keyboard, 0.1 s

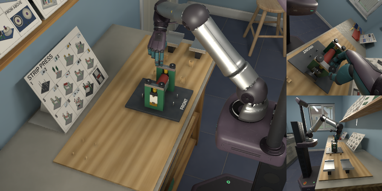R 75 1063 1447, 0 100 0, -22 0 -98, 20, tips 16 29 124, 24 63 126, 7 65 125, -10 40 59, -21 40 53. Base. Camera 1237, 0 66 75, 100 0 0

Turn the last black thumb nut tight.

> e8 x16 thumb 0 4 -1 index -1 -1 -1 middle 0 -2 -1
